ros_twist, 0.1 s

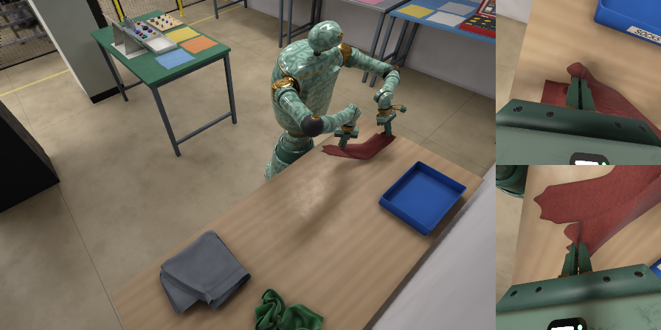R 380 -102 919, 0 -1 -100, 80 60 -1, 4. L 506 142 920, 44 0 -90, 1 -100 0, 3. Base. Camera 845 -1130 1975, -52 42 -75, 68 73 -6

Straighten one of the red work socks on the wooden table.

right_twist: {linear: {x: -0.054, y: 0.029, z: -0.028}, angular: {x: 0.00, y: 0.00, z: 0.00}}
right_gripper: {position: 0.006}
left_twist: {linear: {x: -0.056, y: 0.032, z: -0.025}, angular: {x: 0.00, y: 0.00, z: 0.00}}
left_gripper: {position: 0.000}
cmd_vel: {linear: {x: 0.000, y: 0.000}, angular: {z: 0.00}}
